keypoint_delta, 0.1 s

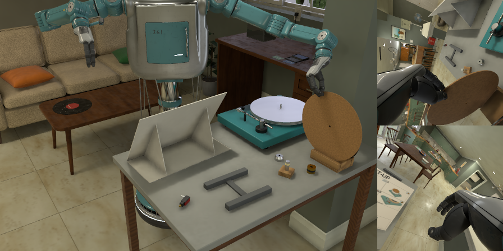R -381 474 1406, 5 98 -17, 29 -18 -94, 44, tips 15 17 124, 21 77 125, 4 77 125. L 516 605 1390, 30 85 -44, 84 -2 55, 0, tips 15 -42 124, 21 -54 125, 4 -55 125. Base. Camera 904, -1 47 88, 100 1 0

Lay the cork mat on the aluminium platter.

R500500500t500500500i500500500m500500500 L493470501499498495498498496t502481492i499513495m500506497 B500500500
